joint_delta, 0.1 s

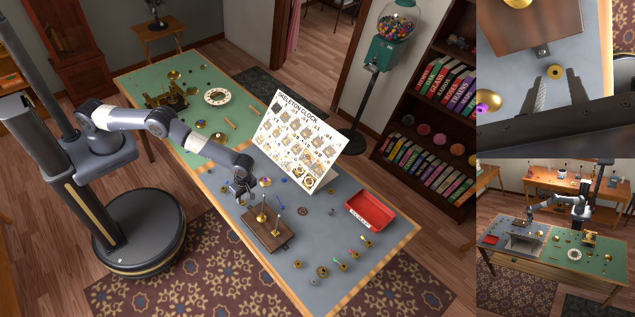R joints 59 82 22 0 76 30, 409 -562 44, -1 -1 -100, -100 -3 1, 34. Torso joints 577. Base. Camera 1 -1084 1099, 38 52 -77, 80 -60 -1

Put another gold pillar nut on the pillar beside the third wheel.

R499523485500491502500 B500500500
